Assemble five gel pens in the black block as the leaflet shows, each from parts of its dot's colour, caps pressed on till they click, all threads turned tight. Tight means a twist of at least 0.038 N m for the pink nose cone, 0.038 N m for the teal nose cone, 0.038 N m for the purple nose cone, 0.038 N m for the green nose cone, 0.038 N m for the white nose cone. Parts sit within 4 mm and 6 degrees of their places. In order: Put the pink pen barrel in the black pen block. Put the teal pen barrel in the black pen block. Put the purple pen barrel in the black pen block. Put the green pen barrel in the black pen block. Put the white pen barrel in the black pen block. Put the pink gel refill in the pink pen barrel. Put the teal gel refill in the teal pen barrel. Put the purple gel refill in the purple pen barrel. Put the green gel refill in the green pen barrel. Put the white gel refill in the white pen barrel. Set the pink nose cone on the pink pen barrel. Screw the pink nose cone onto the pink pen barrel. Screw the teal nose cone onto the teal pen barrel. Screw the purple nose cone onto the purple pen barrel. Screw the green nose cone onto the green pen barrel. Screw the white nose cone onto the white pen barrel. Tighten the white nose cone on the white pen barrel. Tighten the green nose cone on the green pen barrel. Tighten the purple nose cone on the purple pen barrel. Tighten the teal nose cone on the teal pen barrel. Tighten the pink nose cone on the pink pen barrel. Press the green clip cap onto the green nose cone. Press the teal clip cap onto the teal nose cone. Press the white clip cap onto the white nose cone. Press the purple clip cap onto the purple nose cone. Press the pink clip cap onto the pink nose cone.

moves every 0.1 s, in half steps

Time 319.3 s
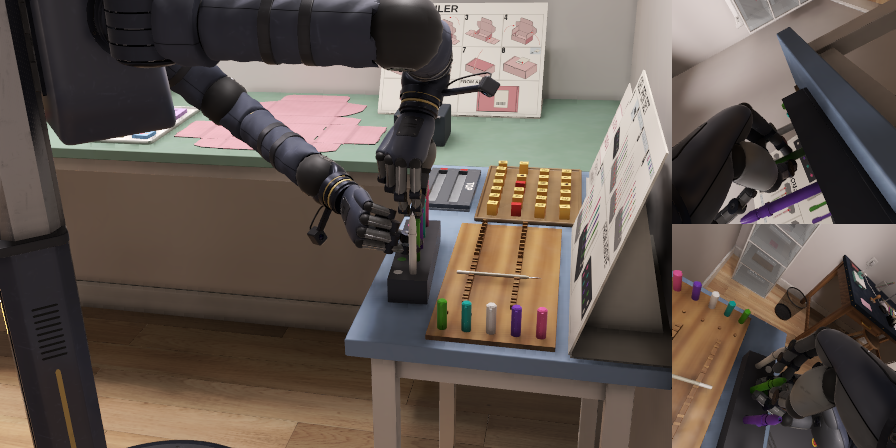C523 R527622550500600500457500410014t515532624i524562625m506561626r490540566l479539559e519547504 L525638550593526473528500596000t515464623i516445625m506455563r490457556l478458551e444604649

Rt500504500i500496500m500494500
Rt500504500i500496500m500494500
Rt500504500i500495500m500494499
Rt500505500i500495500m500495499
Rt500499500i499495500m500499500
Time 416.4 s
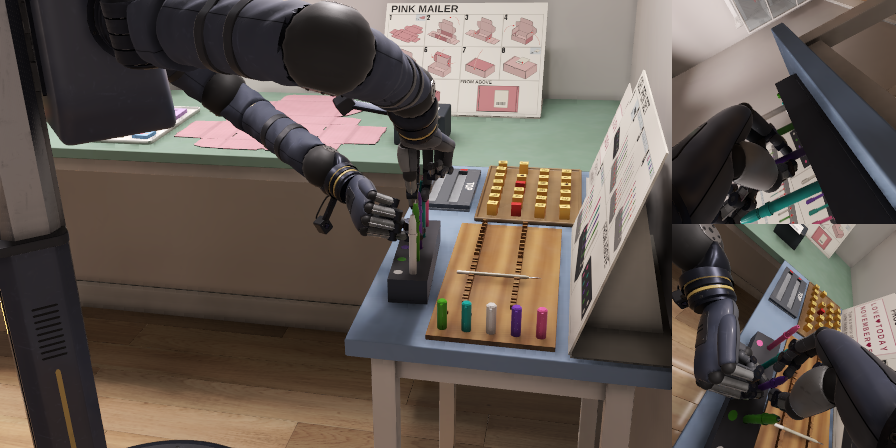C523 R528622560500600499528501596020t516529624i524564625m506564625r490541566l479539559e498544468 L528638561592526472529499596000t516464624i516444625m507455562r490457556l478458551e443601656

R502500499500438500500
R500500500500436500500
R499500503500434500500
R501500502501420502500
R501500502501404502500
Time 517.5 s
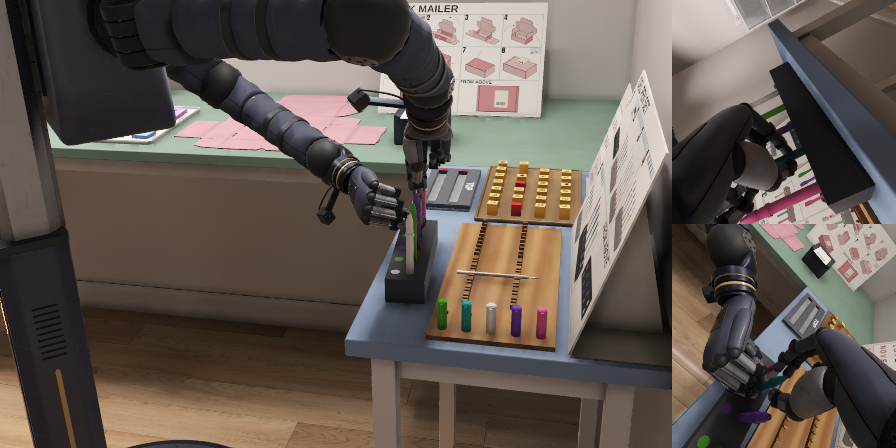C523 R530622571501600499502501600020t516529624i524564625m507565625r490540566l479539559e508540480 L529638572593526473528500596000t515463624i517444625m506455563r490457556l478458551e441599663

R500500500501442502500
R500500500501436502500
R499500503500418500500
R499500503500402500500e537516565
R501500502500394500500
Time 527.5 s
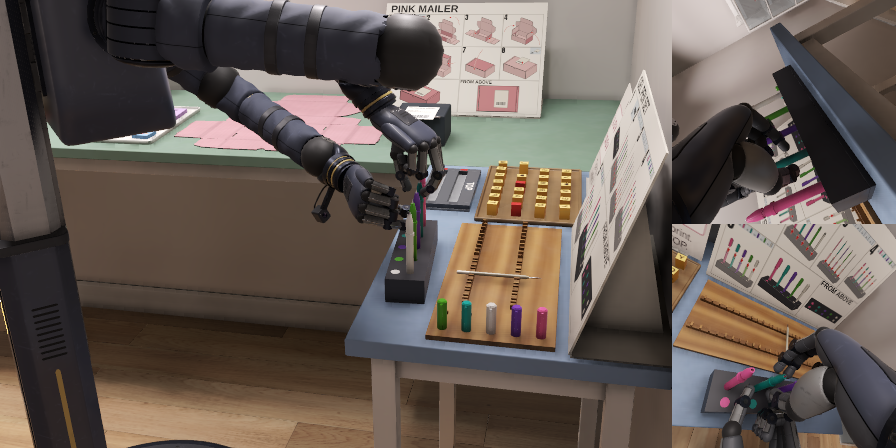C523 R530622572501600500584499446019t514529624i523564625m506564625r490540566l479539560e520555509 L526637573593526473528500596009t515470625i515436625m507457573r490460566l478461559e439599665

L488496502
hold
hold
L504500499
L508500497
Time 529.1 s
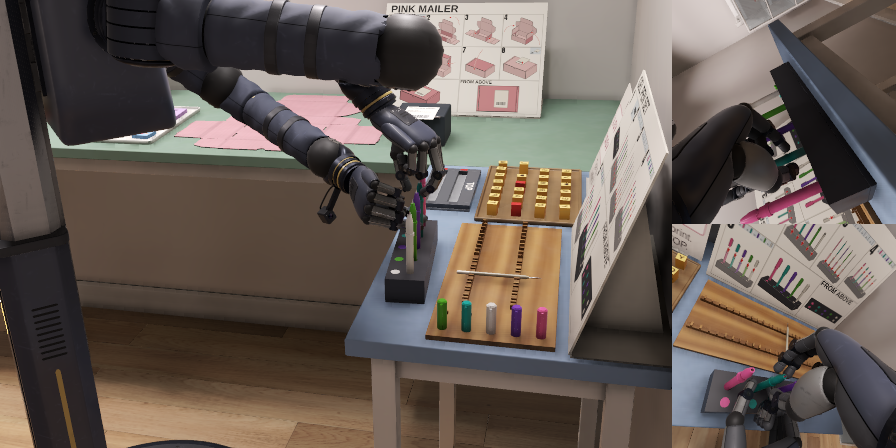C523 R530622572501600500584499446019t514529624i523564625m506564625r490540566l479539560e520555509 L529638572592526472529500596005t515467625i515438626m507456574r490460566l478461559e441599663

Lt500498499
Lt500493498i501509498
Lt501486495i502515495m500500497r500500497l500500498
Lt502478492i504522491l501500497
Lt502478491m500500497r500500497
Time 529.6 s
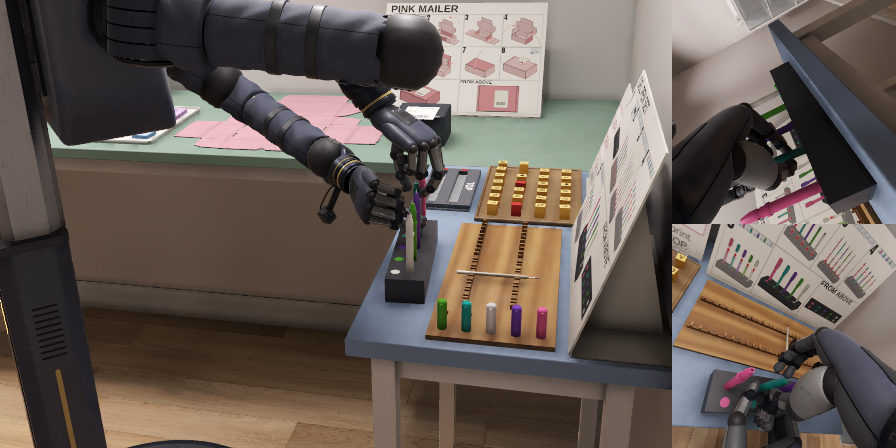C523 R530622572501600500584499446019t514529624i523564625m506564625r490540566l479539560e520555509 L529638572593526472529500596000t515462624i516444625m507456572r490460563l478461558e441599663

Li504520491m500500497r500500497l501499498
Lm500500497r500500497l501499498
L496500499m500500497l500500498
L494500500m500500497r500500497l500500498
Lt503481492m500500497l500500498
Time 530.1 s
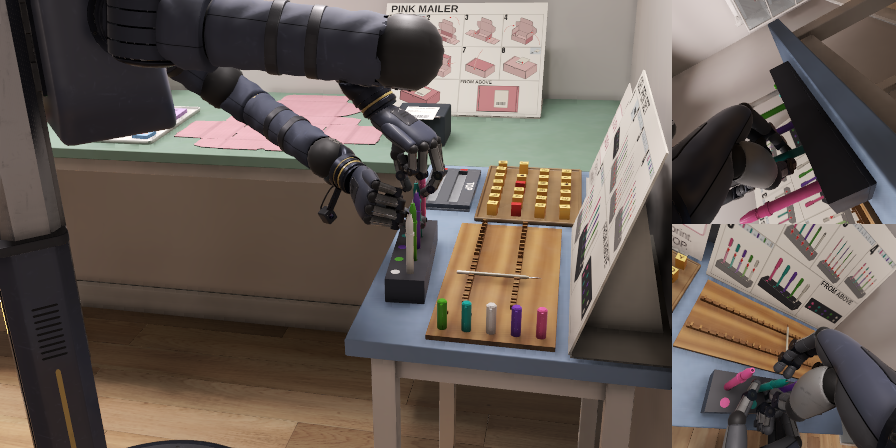C523 R530622572501600500584499446019t514529624i523564625m506564625r490540566l479539560e520555509 L530638572593526472529500596000t515461624i516444625m507456567r490460560l479460554e441599663

Li503519492m500500497r500499497l500499498
Lt502482493i503518492m500500497l500499498
hold
Lt502483493m500499498r499499499l500499499
Lt501487495i502513495r500499499
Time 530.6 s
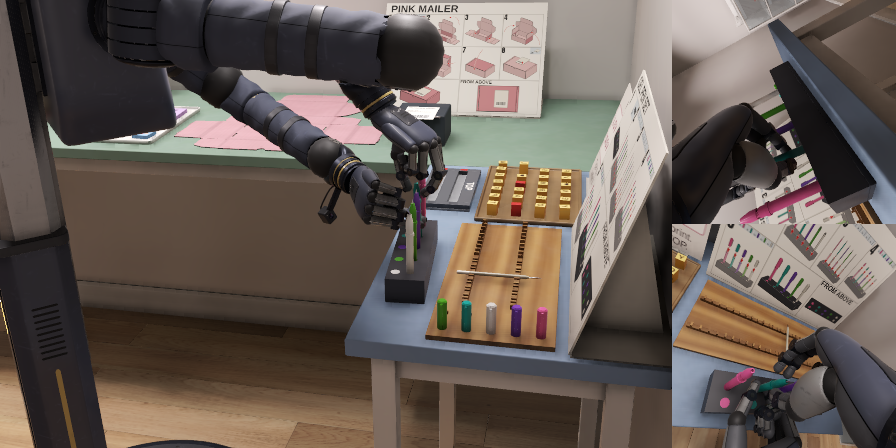C523 R530622572501600500584499446019t514529624i523564625m506564625r490540566l479539560e520555509 L530638572593526472529499596000t515462624i516444625m507455563r490459557l478459552e441599663

Lt501495499i501504499m500500501r500499500
Lt500501500i500499500m500501501r500501501l500501501
Lt500502500i500498500
Lt500503500i499497500
Lt500503500i499496500
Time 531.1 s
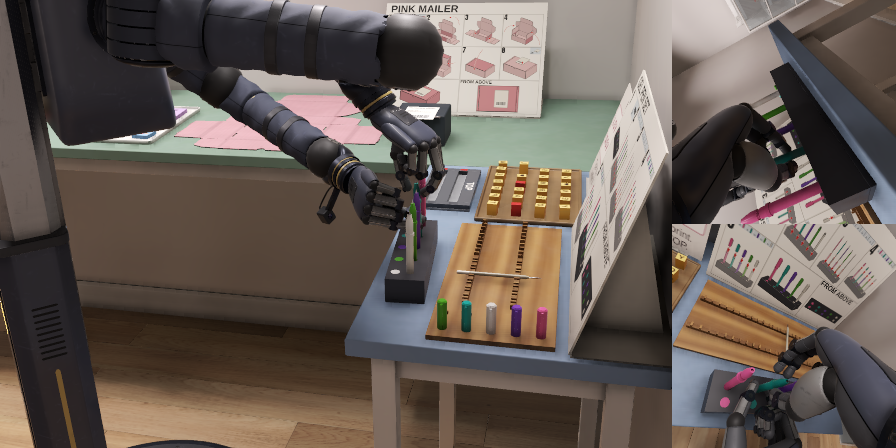C523 R530622572501600500584499446019t514529624i523564625m506564625r490540566l479539560e520555509 L529638572592526472529500596002t515465624i516440625m507456564r490459557l478459552e441599664

Lt500505500i499495500m500502503r500500502l501500502
Lm500501507r500499504l500500503
Li500498500r500500505l500501503
Lr500500503l500500502
Lm499500502r500500502l500500502
Lm499500502r500500502
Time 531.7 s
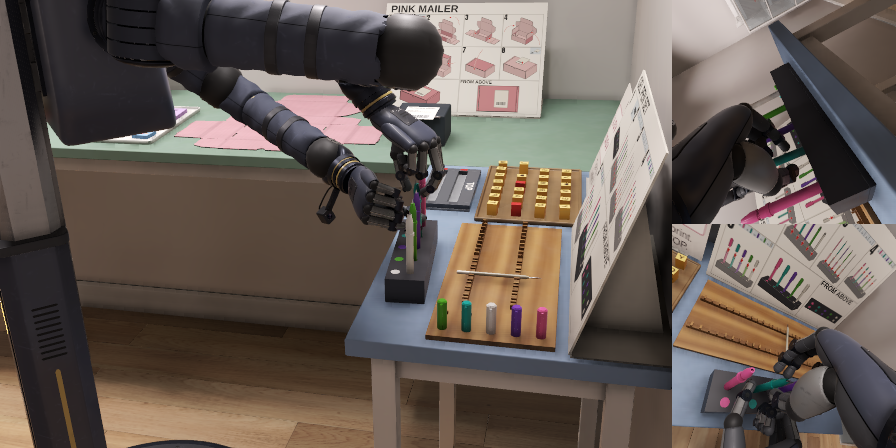C523 R530622572501600500584499446019t514529624i523564625m506564625r490540566l479539560e520555509 L529638572592526472529500596008t515470624i515436625m507457571r490459562l478460556e441599664

Lm499500502l500500502
Lm500500502r500500502
Lm500499502r500500502
Ll501500501
L498500501
L492498503l501501501
L487496505
L483494506
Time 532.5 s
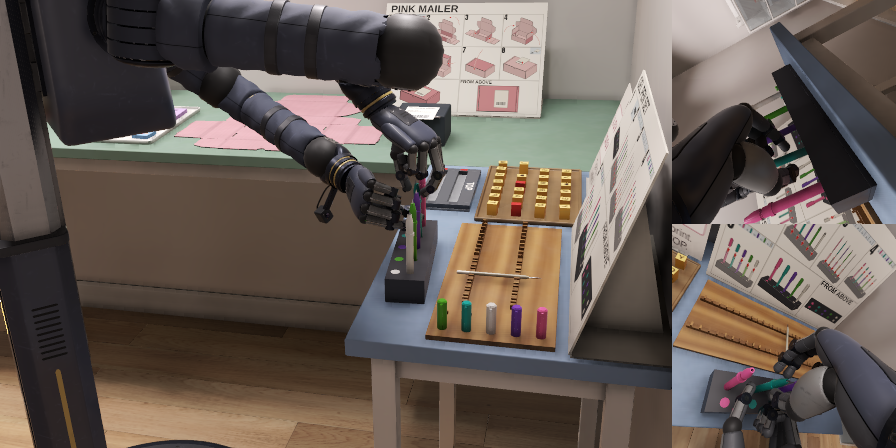C523 R530622572501600500584499446019t514529624i523564625m506564625r490540566l479539560e520555509 L527638572592526472529499596009t515470624i515436625m506457574r490459566l479461559e440599665

L484496503
L490498501
hold
hold
hold
L504500499
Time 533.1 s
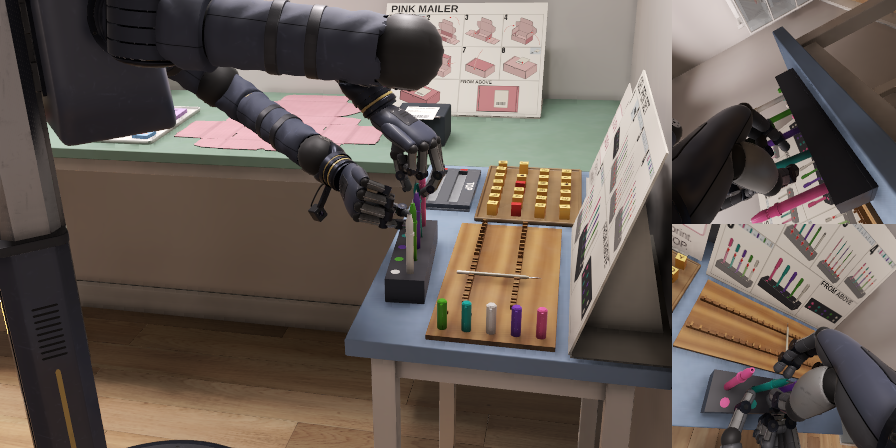C523 R530622572501600500584499446019t514529624i523564625m506564625r490540566l479539560e520555509 L525637573592526472529499596009t515470624i515436625m506457574r490459566l479461559e439599666

L508502497499500503500
L509502497
L509502497
L509502497
L509502497
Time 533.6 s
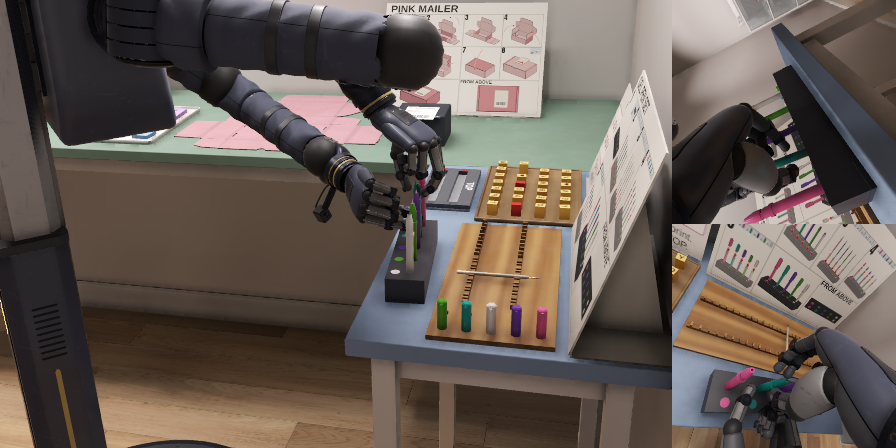C523 R530622572501600500584499446019t514529624i523564625m506564625r490540566l479539560e520555509 L528638572592527472529500596009t515470624i515436625m506457574r490459566l479461559e440599665

L508502497
L504502501500498500500
hold
hold
Lt500497500i500504500
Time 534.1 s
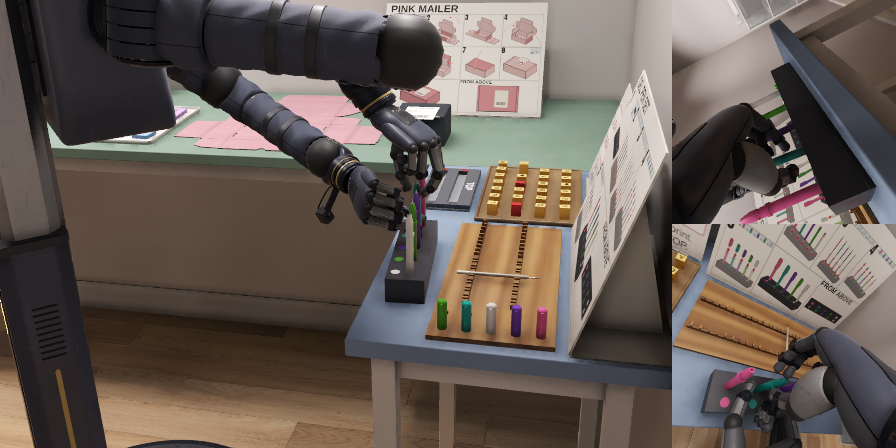C523 R530622572501600500584499446019t514529624i523564625m506564625r490540566l479539560e520555509 L529638572592527472528500596008t515470624i515436625m506457574r490459566l479461559e441599664

Lt500496500i500505500
L499500498t500496500i500505500
Lt500496500i500505500
Lt500496500
Lt501500500i500501500
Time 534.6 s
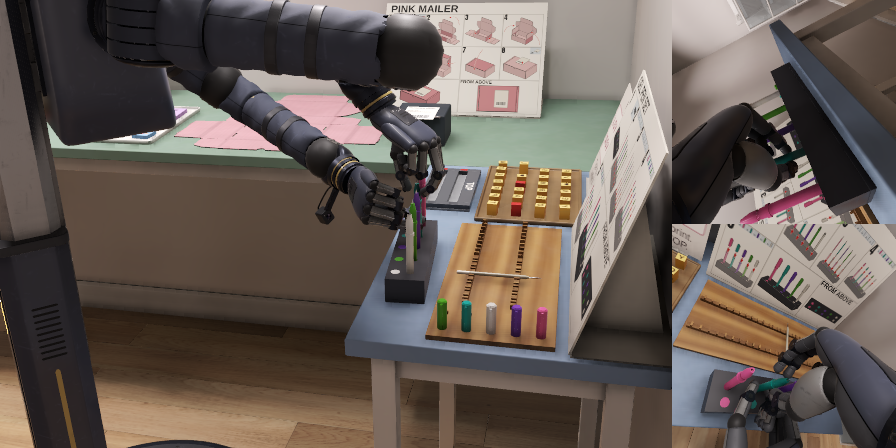C523 R530622572501600500584499446019t514529624i523564625m506564625r490540566l479539560e520555509 L529638572592527473528500596001t515465625i516442626m506456574r490459566l479461559e441599664

Lt501493498i502509497m500500499r500500499
Lt502485494i503517493m500500497r500500497l500500497
Lt502479492i504521491
L501500502t502479492m500500497r500500497l501500497
Lt502479492i504521491m500500497r500500497l501499498
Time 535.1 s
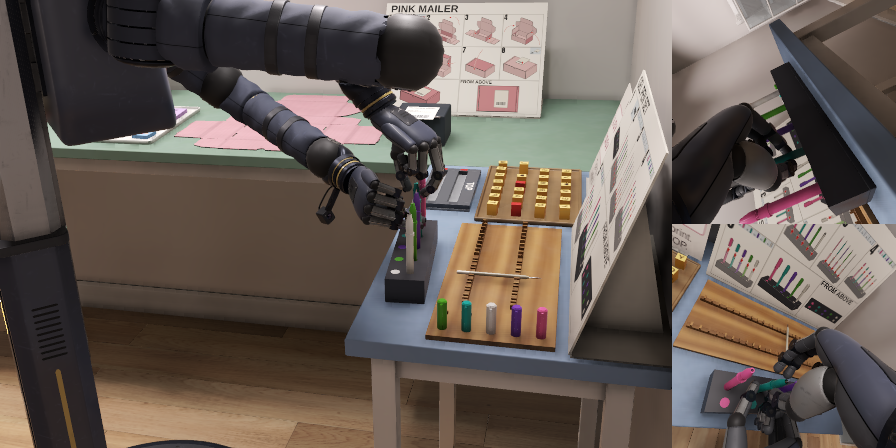C523 R530622572501600500584499446019t514529624i523564625m506564625r490540566l479539560e520555509 L529638572592527472528500596000t515463624i516444625m506456571r490460562l479461556e441599663

Lm500500497l501499498
Lm500500497r500500497l500500498
Li504520491m500500497l500500498
Lt502481492m500500497r500499497l500500498
Lt502481493i503518492m500500497l500499498
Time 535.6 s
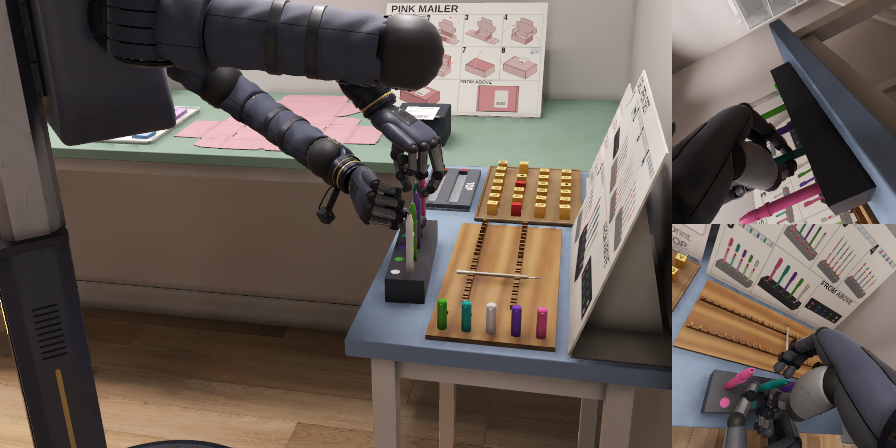C523 R530622572501600500584499446019t514529624i523564625m506564625r490540566l479539560e520555509 L529638572592527472528501596000t515463624i516444625m506456567r490459559l479460553e441599663

hold
Lt502484494i503517493m500500497r499499498l500499499
Lt502486495i503515494m500499498l500499499
Lt502487496i503513495m500499498
Lt501488496i502512495r500499499
L500500500t501491497i501509497
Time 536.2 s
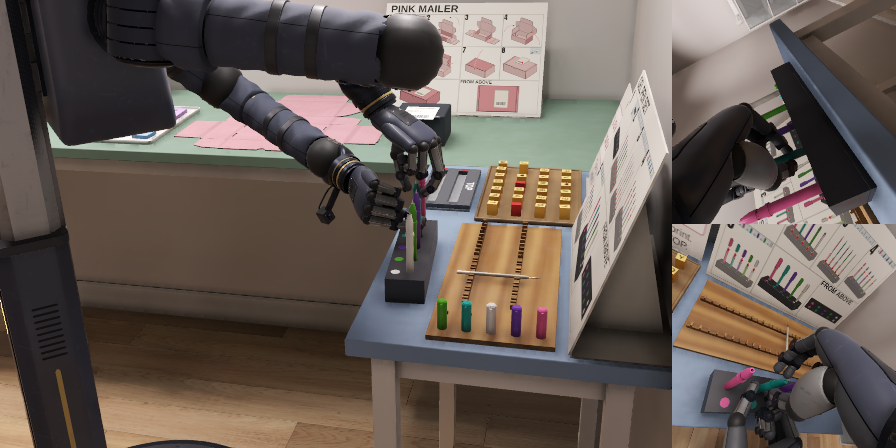C523 R530622572501600500584499446019t514529624i523564625m506564625r490540566l479539560e520555509 L529638572592527472528501596000t515464624i517444625m506455563r490458556l478458551e441599663

Lt500497499i500503499
Lt500501500i500499500m500500501r500501500
Lt500502500i500498500
Lt500503500i499497500
Lt500504500i499496500
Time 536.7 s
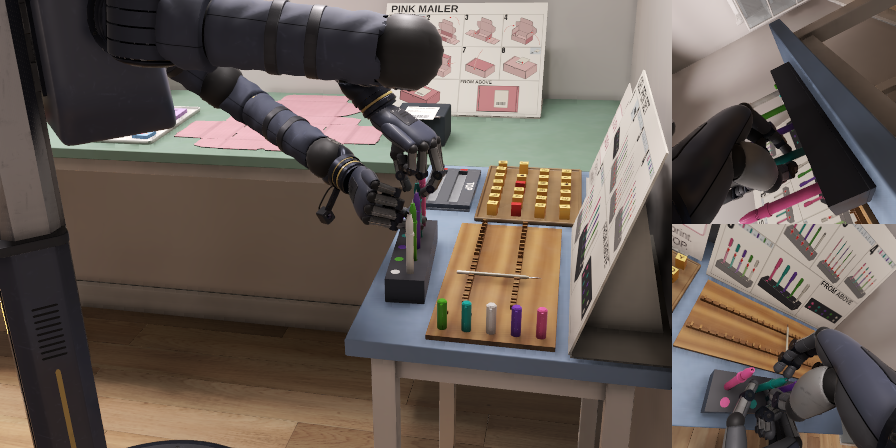C523 R530622572501600500584499446019t514529624i523564625m506564625r490540566l479539560e520555509 L529638572592527472528500596003t515466624i516441625m506455564r490458556l478458551e441599663

Lt500504500i499495500m500502504r500501502l500502504
Lm500500504r500501506l500501503
Lm500501507r500501505l501502506
Ll501501504
Lm500501505r500499504l500500503
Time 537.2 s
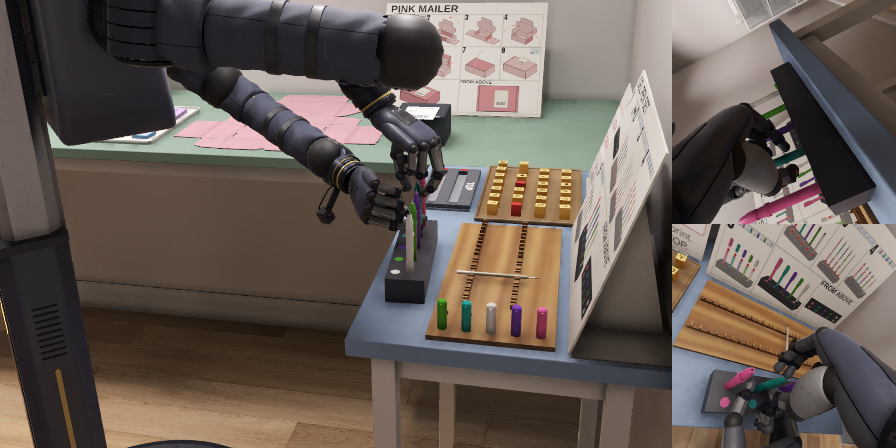C523 R530622572501600500584499446019t514529624i523564625m506564625r490540566l479539560e520555509 L529638572592527473528500596009t515470624i515436626m507456571r490460562l479461557e441599663

Ll500500502
Lm500500502r500500502l500500502
Lm500500502r500500502
hold
Lr500500501
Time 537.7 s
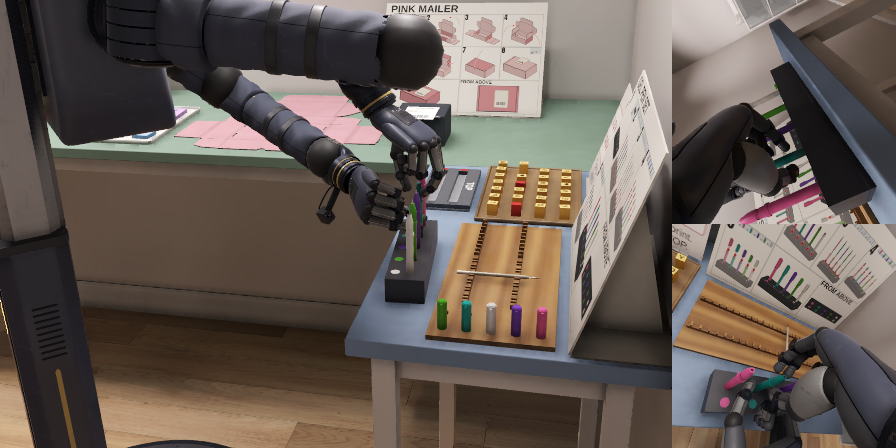C523 R530622572501600500584499446019t514529624i523564625m506564625r490540566l479539560e520555509 L529638572592527472528500596008t515470624i515436626m507457574r490459565l478461559e441599663

L498498501
L492498503
L487496505
L485496505
L485496505
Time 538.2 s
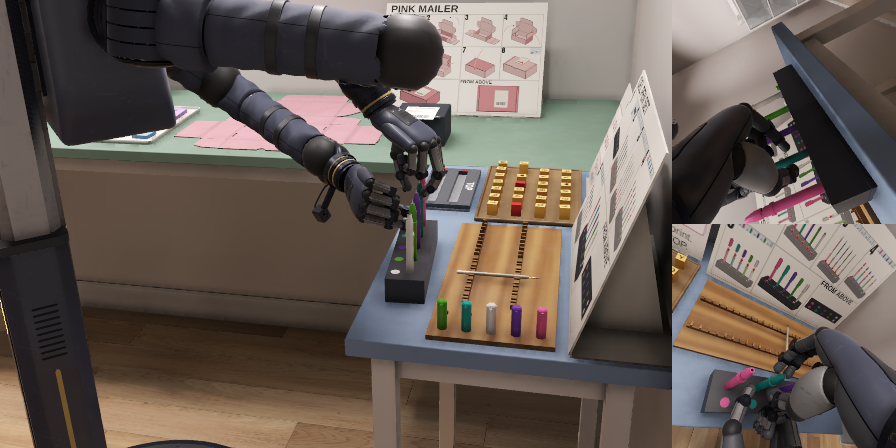C523 R530622572501600500584499446019t514529624i523564625m506564625r490540566l479539560e520555509 L527637573592527473528500596008t515470624i515436626m507457574r490459566l478461559e440599665

hold
hold
hold
L504500499
L506500498
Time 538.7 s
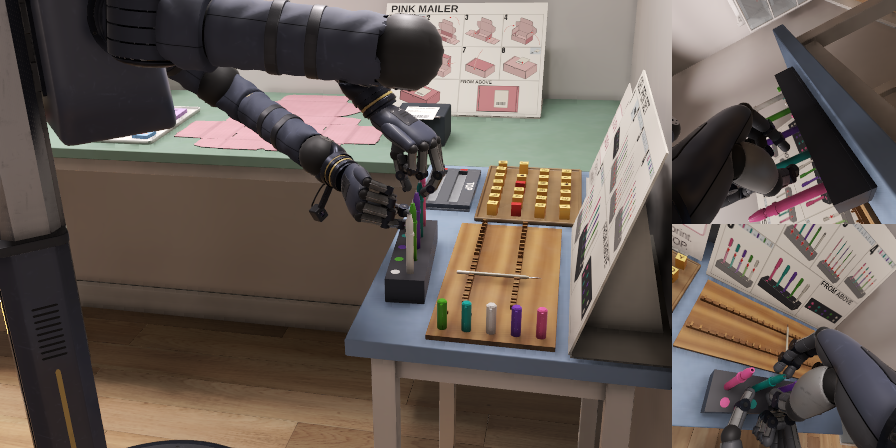C523 R530622572501600500584499446019t514529624i523564625m506564625r490540566l479539560e520555509 L526637573592527472528500596008t515470624i515436626m507457574r490459566l478461559e439599666

L508500497
L509502497
L511502496501500497500
L509502497
L506502498
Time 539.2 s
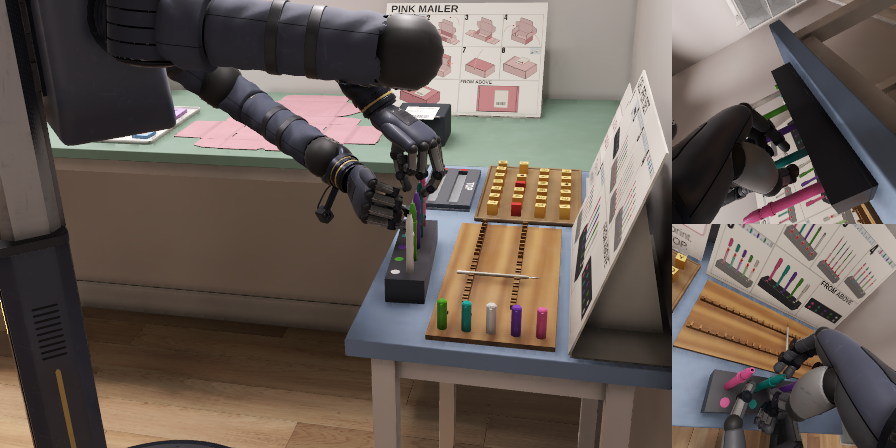C523 R530622572501600500584499446019t514529624i523564625m506564625r490540566l479539560e520555509 L529638572593526473528500596008t515470624i515436626m507457574r490459566l478461559e441599664

hold
hold
L500500500t500497500i500505500
Lt500496500
Li501506500
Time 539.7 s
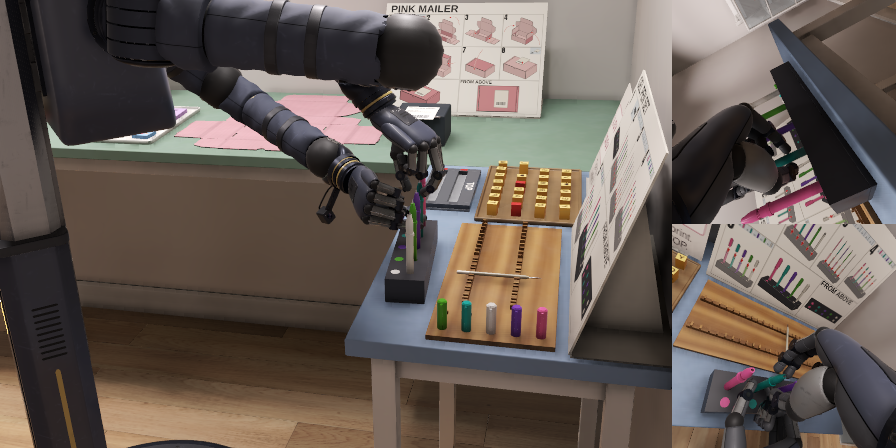C523 R530622572501600500584499446019t514529624i523564625m506564625r490540566l479539560e520555509 L529638572593526473528500596004t515467624i516440626m507457575r490459566l478461559e441599663

L500500500t500496500i501505500
Lt500497500
Lt500501500i500502499
Lt500493498i501509497m500500499r500500499
Lt502484494i503517493m500500497r500500497l501500497
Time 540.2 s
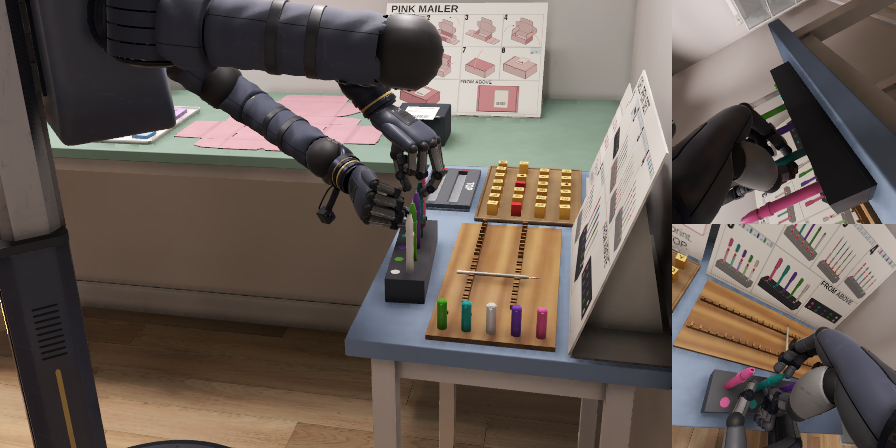C523 R530622572501600500584499446019t514529624i523564625m506564625r490540566l479539560e520555509 L529638572593526473528500596000t515466624i516445625m507457574r490459565l478461559e441599663

Lt503477491i504521491
Lm500500497r500500497
L498500501t502479492m500500497r500500497l501500498
Li504521491m500500497l501500498
L498500501m500500497r500500497l500500498
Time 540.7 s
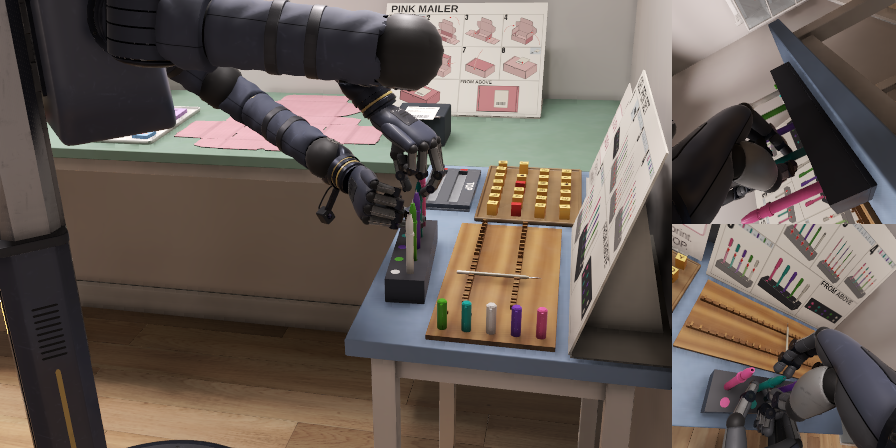C523 R530622572501600500584499446019t514529624i523564625m506564625r490540566l479539560e520555509 L529638572593526473528500596000t515464624i516445625m507457569r490459561l479461555e441599664

Lm500500497l500500498
L498500501t502481492i503519491m500500497r500499497l500500498
Lt502482493i503518492m500500497l500499498
Lt502483494i501517492m500500497r500499498l500499498
R500500500500494500500 Lt501487496i495514494
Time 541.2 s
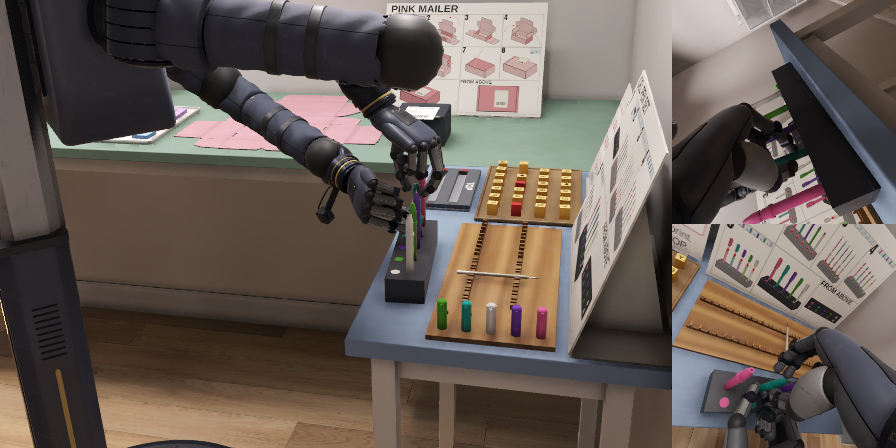C523 R530622572501600500584499446019t514529624i523564625m506564625r490540566l479539560e520555509 L529638572593526472529500596000t515464624i520445625m507456565r490459557l479460552e441599663

R500500500500460500500 Lt500495499i496506498m500500501r500500501l500501500
R498500501500424500500 Lt502500500i504499500l500501501
R497500497502408499500e474474414 Lt502502500i503498500
R499498496502404499500 Lt501503500i501497500
R499498498500402500500 Lt501504500i501496500
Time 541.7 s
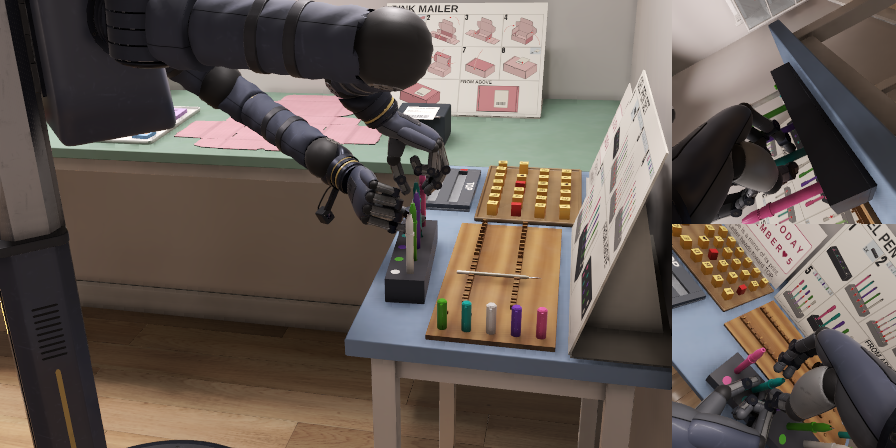C523 R529622572501600500598499518019t514529624i523564625m506564625r490540566l479539560e515550493 L529638572593526473528500596003t516468624i522442626m507456566r490459558l478460553e440599664

R497500499500402500500e456474416 L500500500t500504500i498494500m500500504r500501503l501500502
R497500499502404499500 Lt499502500i495495500m500500506r500502503l500499504
R499498498503406501500e466470450 Lm500500506r500502504l500500504e499500498
R501498497503422501500 L496498501i496499500m500500504r500501503l500500503
R502498499502438499500 L494498502i497500499m500500503
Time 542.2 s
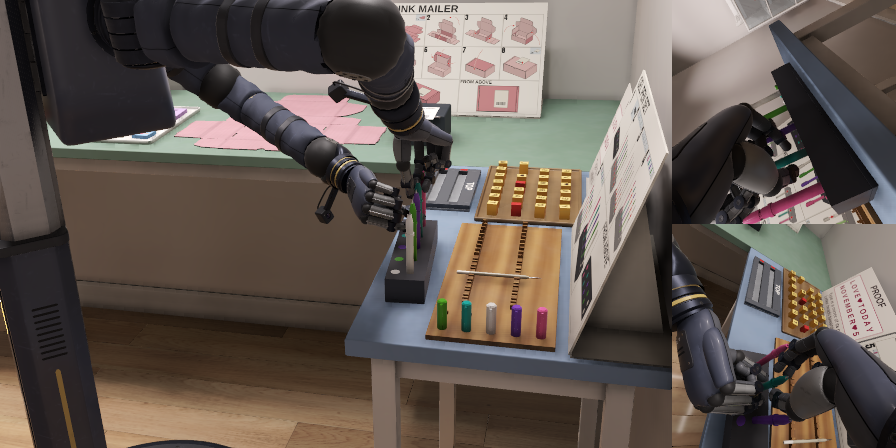C523 R529622571500600501553500585019t514529624i523564625m506564625r490540566l479539560e506543477 L528638572593526473528500596009t515470624i517436626m507457573r491461563l478460557e440599664

R500500500502444499500e503466508 L492498503r500500502l500500502
R503498501502458499500 L491498503i499500500
R504498501502480499500 L489496504
L491498503r499499502l501501501
hold
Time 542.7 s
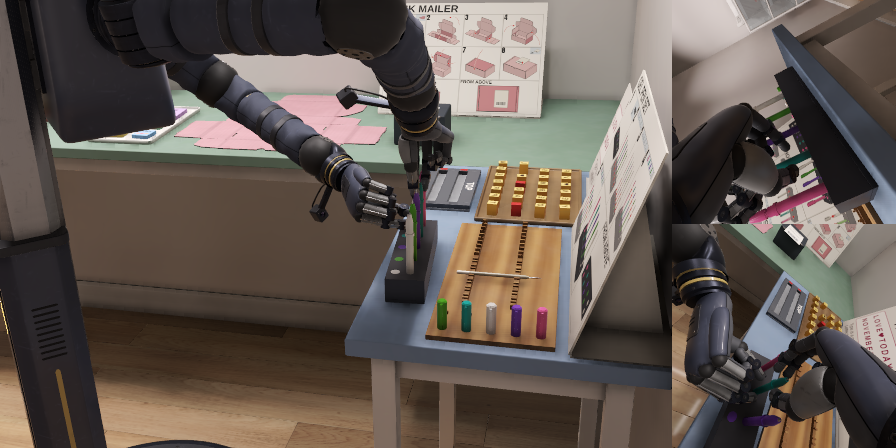C523 R529622571500600502531498595019t514529624i523564625m506564625r490540566l479539560e507538479 L526637573593526473528500596009t515470624i516436626m507457574r490460565l479461559e439599665

L500500500
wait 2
L502500499
L506500500500502500500
L510502499
L509502497
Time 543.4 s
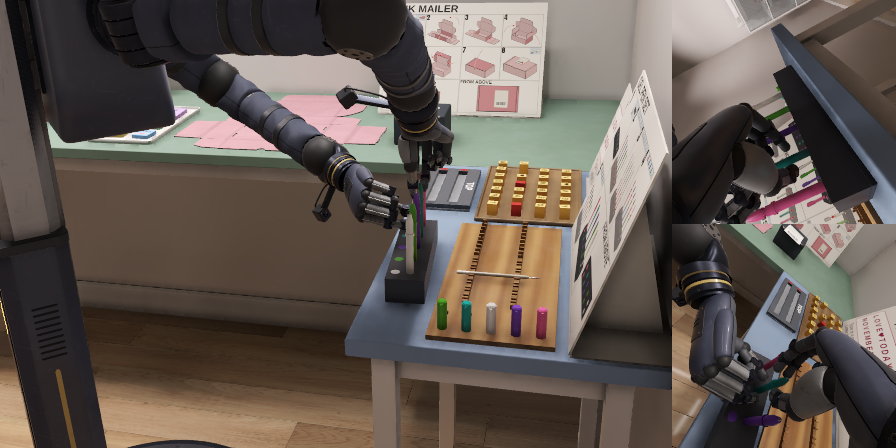C523 R529622571500600502531498595019t514529624i523564625m506564625r490540566l479539560e507538479 L527637573592526472529500596009t515470624i516436626m507457574r490460566l479461560e440598665

L509502497
L508502497
L506500498
L504500499
hold
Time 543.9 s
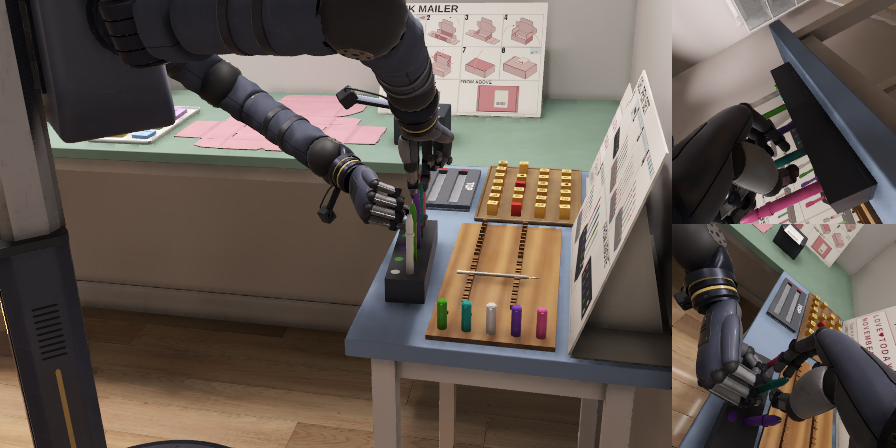C523 R529622571500600502531498595019t514529624i523564625m506564625r490540566l479539560e507538479 L529638572592526472529500596009t515470624i516436626m507457574r490460566l479461560e441598663

hold
Lt500497500i500505500
Lt500496500
Lt500496500i500506500
Lt500496500i501506500
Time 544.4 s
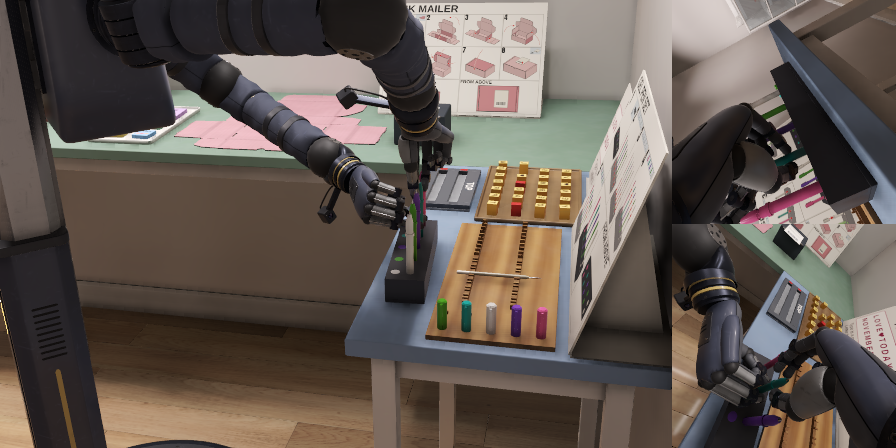C523 R529622571500600502531498595019t514529624i523564625m506564625r490540566l479539560e507538479 L529638572592526472529500596002t515467624i516442626m507457574r490460566l479461560e441598663

Lt500496500i501506500
Lt500499500i501505500
Lt501488496i502514495m500500499r500500499l500499499
Lt503475489i505526486m500500497r500500497l500500498
Lt505465482i507533479l501500497
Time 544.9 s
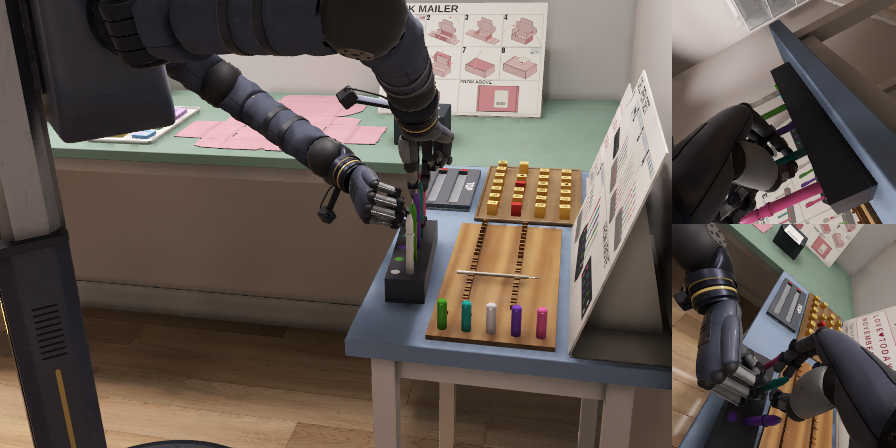C523 R529622571500600502531498595019t514529624i523564625m506564625r490540566l479539560e507538479 L529638572592526472529500596000t515465624i516446625m507457572r490460564l479461558e441598663

Lm500500497r500500497l501500497
L498500501t504466483i507534480m500500497r500500497
L496500501m500500497r500500497l501500498
Lm500500497r500500497l500500498
hold
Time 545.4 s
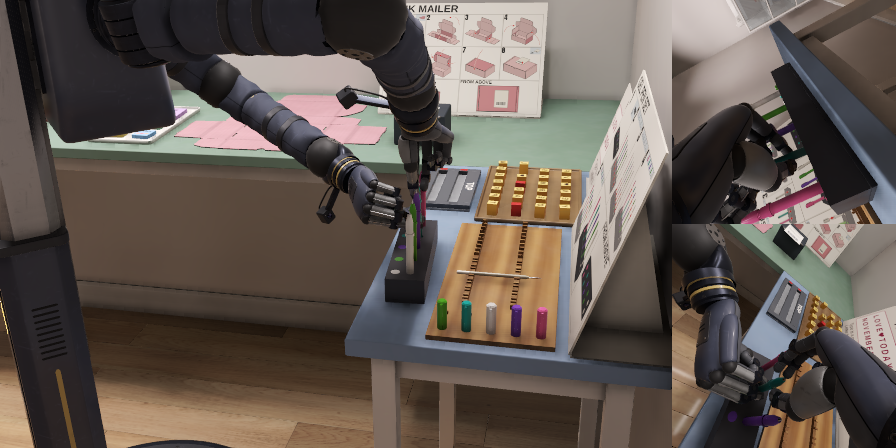C523 R529622571500600502531498595019t514529624i523564625m506564625r490540566l479539560e507538479 L529638572592526472529500596000t515463623i516445625m507457568r490460560l479461554e440599663

Lm500500497r500499497l500499498
hold
Lm500500497r500499498l500499498
R498500501500496500500
R498500501498476494500e501502502
R498500501496454489500e500512500 Lm500499498r500499499l500499499
R498498501495442487500e502526499
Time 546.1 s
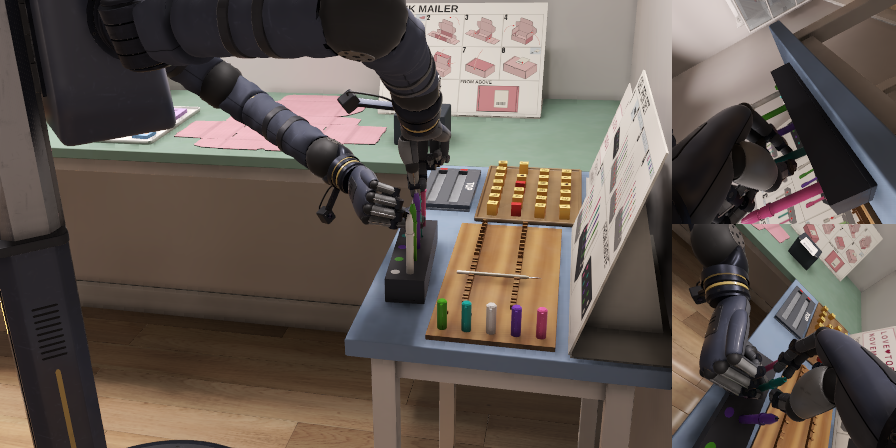C523 R529622571504600500513499599019t514529624i523564625m506564625r490540566l479539560e507539479 L529638572592526472529500596000t515463623i516445625m507456564r490459557l478459552e441599664

R498498501499434485500e500544494
R499502496500428483500e499546496 Lt505467484r500499499e501500497
R498502494504424482500
R501500496509420482500
R501502497511416483500
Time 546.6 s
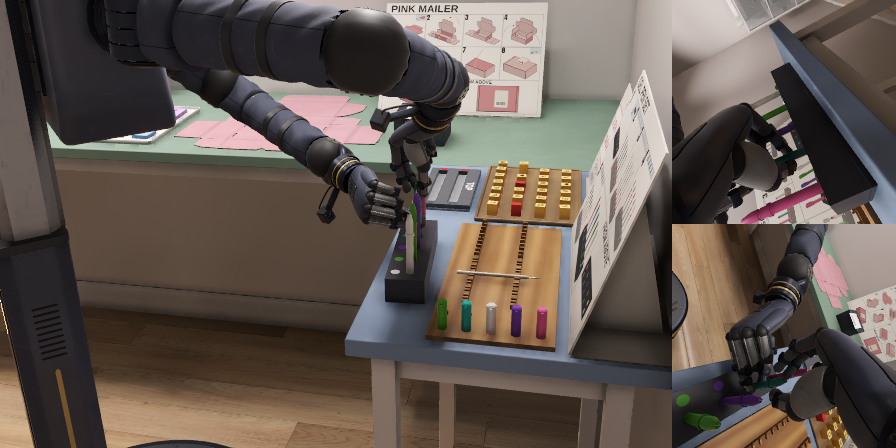C523 R529622571517598510447500585019t514529624i523564625m506564625r490540566l479539560e507548479 L529638572592526472529500596000t515463624i516445626m507455563r490458556l478459551e441599664

R501502497514414485500
R501500496517416488500e519514531
R502502495518416490500
R505502496519416493500
R506502498518416496500i501501501e527512554
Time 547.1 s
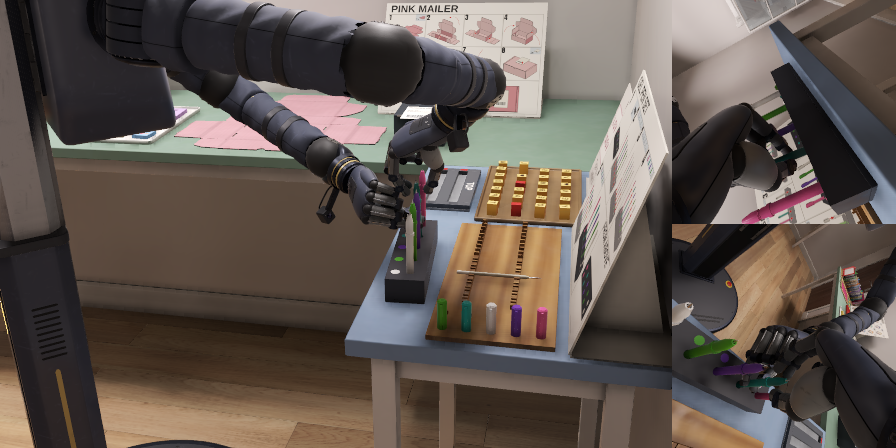C523 R529622571507592538402499521019t514529624i523564625m506564625r490540566l479539560e512553488 L529638572592526472529500596000t515463624i516445626m507455563r490458556l478459551e441599664

R508504497518416498500
R508502499518418502500t501501500i500499500m500497500
R504502501511446502500t501503501i500494500m500495500
R503502501504480501500m500495500
R500500500499496498500t500504500i500495500m500495500
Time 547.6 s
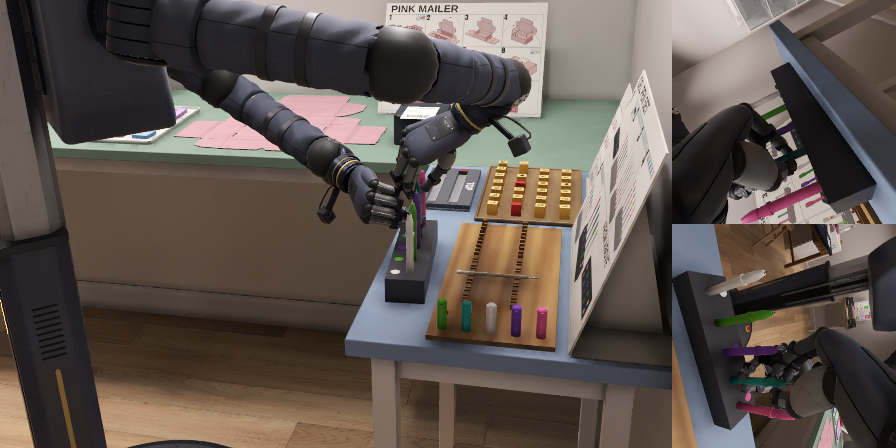C523 R530622571482586547406499465013t515531625i524560626m506560625r490540566l479539560e517557500 L529638572592526472529500596000t515463624i516445626m507455563r490458556l478459551e441599664

Rt500505500i500494500m500495500
Rt500505500i500494500m500495500
Rt500504500i500494500m500495500
Rt500502499i499497499m500499499
Rt501509497i498495498m500497498r500500499l500500499
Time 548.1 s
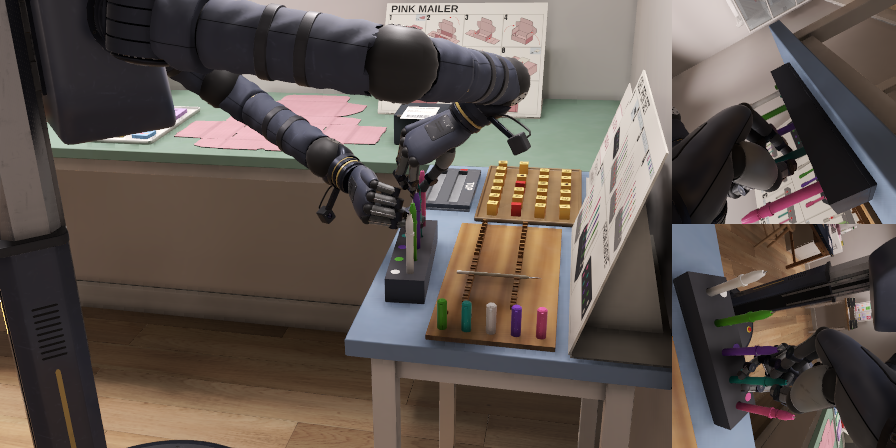C523 R530622571482587547406500465004t515535625i524554626m506554626r490540566l479539560e517556500 L529638572592526472529500596000t515463624i516445626m507455563r490458556l478459551e441599664

Rt502516494i498493496m499495496r500500497l501500497
Rt502519493i498491496m499493496
R500500500500514500500t502516494m499494497r500500497l501501497e495496485
R497500499500532500500t502513496r500500497l501501497
R495500498500552500500i498492497r500500497
